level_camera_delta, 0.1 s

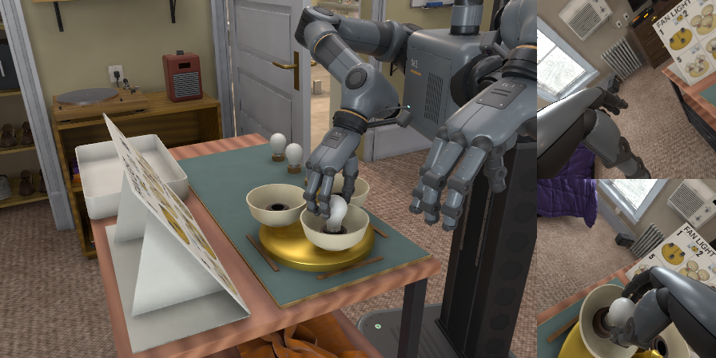R 107 391 746, 0 100 0, -72 0 -69, 52, tips 17 12 124, 27 80 124, 6 81 125, -13 41 63. L 217 241 474, 0 100 0, 88 0 47, 96, tips 17 13 122, 29 -106 123, 6 -107 125, -18 -107 121. Camera 518, -1 41 91, 100 3 0

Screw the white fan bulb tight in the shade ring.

R500499500500449500501t500500500i500500500m500500500r500500503 L500500500500500500500
